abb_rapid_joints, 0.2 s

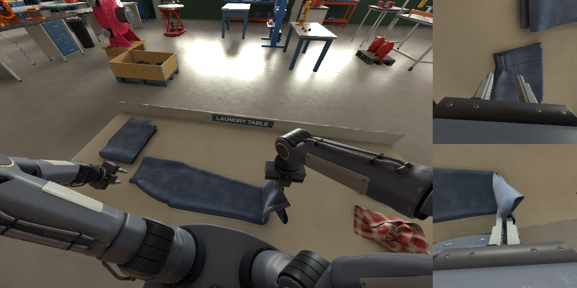R joints -40 8 -15 120 -25 68 38, 324 -161 1083, 0 -14 -99, 0 -99 14, 7. L joints 86 17 24 111 17 26 -8, 294 544 943, 42 0 -91, 88 -26 41, 44. Torso joints 571. Base. Head 11 49. Camera 48 17 1582, 65 13 -75, 20 -98 0
T_ROB_R: MoveAbsJ [-39.7,7.8,-14.6,119.7,-25.4,67.5,37.8], vmax, fine, tool0;
T_ROB_R: g_MoveTo 6.9;
T_ROB_L: MoveAbsJ [86.4,17.0,24.2,110.9,17.3,26.4,-8.0], vmax, fine, tool0;
T_ROB_L: g_MoveTo 43.7;
Set_torso [571.1];
Set_base [0.0,0.0,0.0];
Set_head [11.4,48.7];

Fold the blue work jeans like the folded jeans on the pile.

T_ROB_R: MoveAbsJ [-39.7,7.8,-14.5,119.7,-25.5,67.6,37.9], vmax, fine, tool0;
T_ROB_R: g_MoveTo 4.5;
